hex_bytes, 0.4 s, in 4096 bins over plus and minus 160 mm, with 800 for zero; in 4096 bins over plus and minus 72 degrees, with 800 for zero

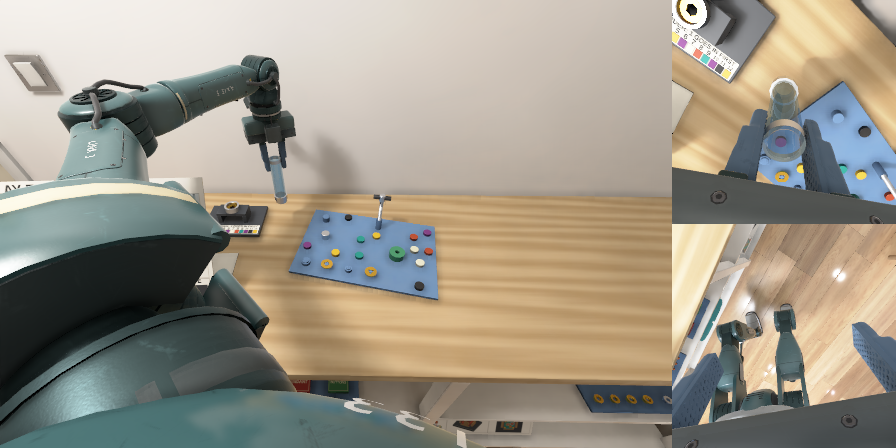R 377 159 19, 0 100 0, 69 0 -72, 110. L -154 358 626, 0 100 0, 91 0 41, 29. Base. Head 46 42. Camera 555, 0 67 74, 100 0 0

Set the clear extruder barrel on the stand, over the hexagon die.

8008008008008008000009355B67BE8007F9338FFF800800800800800
